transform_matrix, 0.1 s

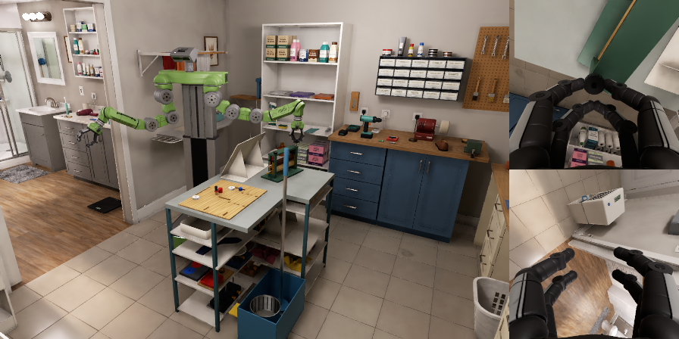R 547 -553 265, 56 -43 -70, 56 -43 71, 53, tips 19 -34 146, 18 35 146, -18 35 146, -18 -34 146. L -17 800 231, -1 0 -100, 6 -100 0, 21, tips 18 18 146, 18 -19 146, -18 -5 146, -18 5 146. Base. Camera 2360 1094 896, -91 -23 -35, -25 97 1
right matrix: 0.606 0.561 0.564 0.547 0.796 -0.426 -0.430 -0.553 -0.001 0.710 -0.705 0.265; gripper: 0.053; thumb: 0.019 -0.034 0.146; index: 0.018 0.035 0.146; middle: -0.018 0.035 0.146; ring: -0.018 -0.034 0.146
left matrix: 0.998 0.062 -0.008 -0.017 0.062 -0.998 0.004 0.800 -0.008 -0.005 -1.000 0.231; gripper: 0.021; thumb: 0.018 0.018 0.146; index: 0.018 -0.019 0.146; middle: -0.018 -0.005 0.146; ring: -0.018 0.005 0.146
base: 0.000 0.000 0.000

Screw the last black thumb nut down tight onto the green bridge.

right matrix: 0.606 0.561 0.564 0.546 0.796 -0.427 -0.430 -0.553 -0.001 0.709 -0.705 0.265
left matrix: 0.998 0.062 -0.008 -0.018 0.062 -0.998 0.004 0.798 -0.008 -0.005 -1.000 0.225; gripper: 0.007; thumb: 0.018 0.004 0.140; index: 0.018 0.003 0.137; middle: -0.018 0.018 0.133; ring: -0.018 -0.018 0.133
